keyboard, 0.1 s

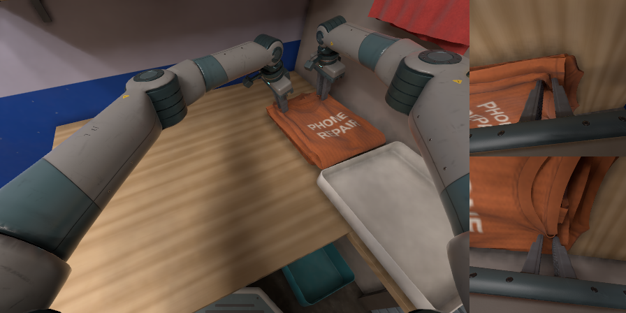R 355 486 730, 24 95 17, -42 -6 90, 19. L 184 486 650, 37 90 22, -43 -5 90, 19. Base. Head 0 50. Camera 1349, 0 77 64, 100 0 0

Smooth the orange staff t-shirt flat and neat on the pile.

R> s1 x6 L> s1 x5
